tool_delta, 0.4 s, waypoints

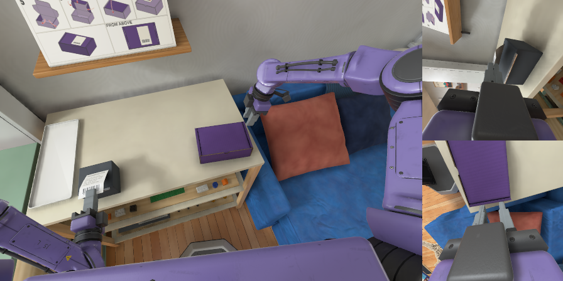R 147 584 479, -18 98 -3, -17 0 99, 30. L -382 614 194, -31 13 94, 4 99 -12, 0. Base. Head -6 57. Camera 1521, 0 84 54, 100 0 0

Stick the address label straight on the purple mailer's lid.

R500501500 L649489519500505501499 E500499
